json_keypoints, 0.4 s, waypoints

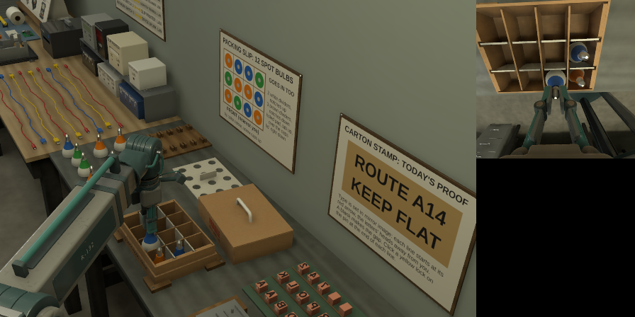R 565 -4 940, 0 0 -100, -64 -77 0, 13. Base. Camera -489 -583 1868, 81 26 -52, 32 -95 2
{"arm": {"points": [564.9, -4.3, 1060.2, 575.2, 8.2, 940.1, 554.5, -16.9, 940.2]}, "base": [0.0, 0.0, 0.000]}

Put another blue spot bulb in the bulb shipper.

{"arm": {"points": [564.8, -4.3, 1021.1, 571.4, 3.3, 901.2, 558.7, -12.1, 901.1]}}
